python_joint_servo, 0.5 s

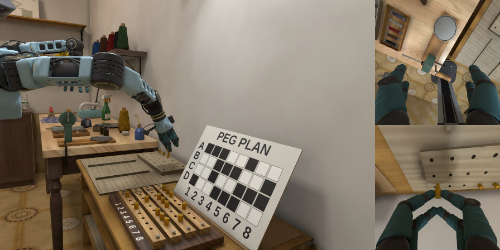R joints 103 71 -121 94 -111 57 152, 550 -460 121, 39 -22 -90, 50 86 0, 7, tips 18 -11 130, 19 13 130, -19 4 128, -19 -7 129. L joints 117 31 -97 88 -67 97 -32, 479 110 340, 0 0 -100, 0 -100 0, 112, tips 19 66 131, 19 -66 131, -19 -66 131, -19 66 131. Torso joints 663. Base. Camera -326 -1101 383, 83 54 -15, 55 -84 4
right.servo_j([1.805, 1.243, -2.105, 1.640, -1.941, 0.993, 2.657])
right.gripper.move(0.007)
right.move_thumb(0.018, -0.011, 0.130)
right.move_index(0.019, 0.013, 0.130)
right.move_middle(-0.019, 0.004, 0.128)
right.move_ring(-0.019, -0.007, 0.129)
left.servo_j([2.043, 0.535, -1.698, 1.543, -1.169, 1.698, -0.563])
left.gripper.move(0.112)
left.move_thumb(0.019, 0.066, 0.131)
left.move_index(0.019, -0.066, 0.131)
left.move_middle(-0.019, -0.066, 0.131)
left.move_ring(-0.019, 0.066, 0.131)
torso.move(0.663)
base.move(0.000, 0.000, 0.000)

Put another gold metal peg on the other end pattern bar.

right.servo_j([1.830, 1.723, -2.064, 1.982, -2.137, 1.181, 2.783])
right.gripper.move(0.000)
right.move_thumb(0.018, -0.001, 0.126)
right.move_index(0.019, -0.005, 0.122)
right.move_middle(-0.019, -0.007, 0.123)
right.move_ring(-0.019, 0.004, 0.123)
left.servo_j([2.042, 0.535, -1.699, 1.542, -1.170, 1.698, -0.564])
